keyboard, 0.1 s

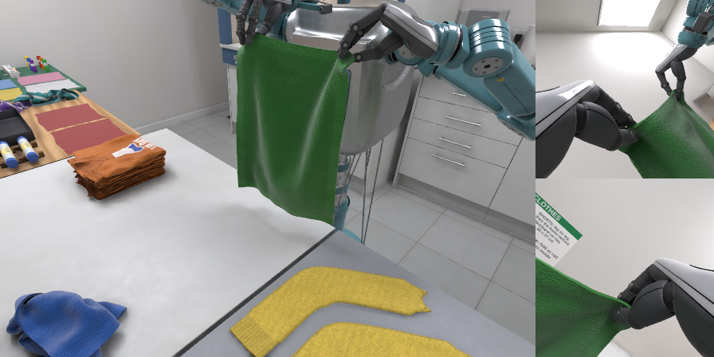R -40 100 698, -42 79 -44, -55 -61 -56, 0, tips 14 36 125, 21 50 125, 4 49 126. L 137 105 575, -85 52 10, 51 86 -6, 0, tips 15 -36 125, 22 -50 126, 4 -49 125. Base. Camera 1364, 0 54 84, 100 0 0

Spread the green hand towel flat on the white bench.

-
